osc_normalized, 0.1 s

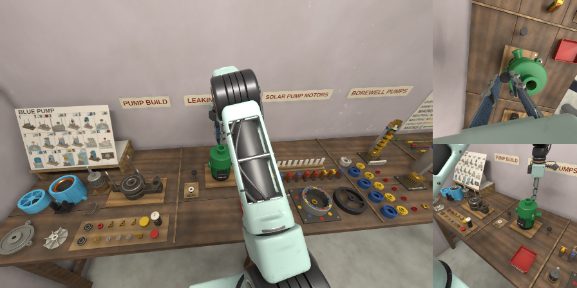R 663 -28 218, 0 -1 -100, -92 -38 0, 26. Base. Camera 3 119 780, 73 -14 -66, -19 -98 0

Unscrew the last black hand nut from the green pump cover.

[0.000, 0.000, 0.000, -0.007, 0.010, 0.338, 0.73, 0.000, 0.000, 0.000]
